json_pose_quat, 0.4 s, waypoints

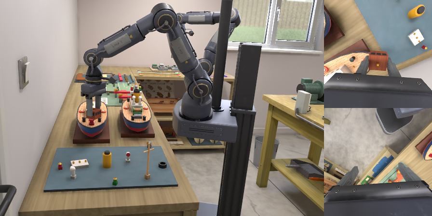R 228 -420 324, 0 1 -100, 43 90 1, 110. L 468 388 164, 0 0 -100, 24 97 0, 45. Base. Camera 4 1571 563, 15 -95 -28, -98 -17 6
{"right": {"position": [0.228, -0.420, 0.324], "rotation": [0.000, 0.219, 0.976, 0.003], "gripper": 0.110}, "left": {"position": [0.468, 0.388, 0.164], "rotation": [0.001, -0.119, -0.993, -0.001], "gripper": 0.045}, "base": [0.000, 0.000, 0.000]}

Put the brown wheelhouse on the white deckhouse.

{"left": {"position": [0.495, 0.326, 0.175], "rotation": [-0.001, -0.334, -0.942, -0.002], "gripper": 0.035}}
